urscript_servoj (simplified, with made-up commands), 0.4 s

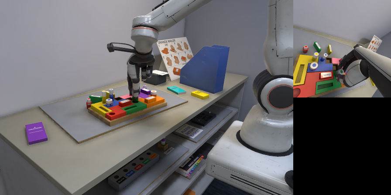R joints -20 2 122 -63 59 79, 553 59 841, -2 -2 -100, 70 -71 1, 17, tips 22 45 177, 34 83 178, 9 82 178, -15 61 79, -31 60 72. Torso joints 359. Base. Camera 13 748 1158, 53 -76 -36, -81 -58 3
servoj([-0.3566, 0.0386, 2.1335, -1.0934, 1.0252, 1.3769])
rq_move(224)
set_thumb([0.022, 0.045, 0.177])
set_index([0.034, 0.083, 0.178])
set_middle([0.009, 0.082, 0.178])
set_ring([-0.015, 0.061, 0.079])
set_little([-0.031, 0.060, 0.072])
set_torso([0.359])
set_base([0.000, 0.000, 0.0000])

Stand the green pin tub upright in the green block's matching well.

servoj([-0.3433, 0.0363, 2.1402, -1.0698, 1.0015, 1.3696])
rq_move(251)
set_thumb([0.023, 0.058, 0.174])
set_index([0.033, 0.077, 0.176])
set_middle([0.008, 0.075, 0.174])
set_ring([-0.015, 0.062, 0.079])
set_little([-0.030, 0.059, 0.073])
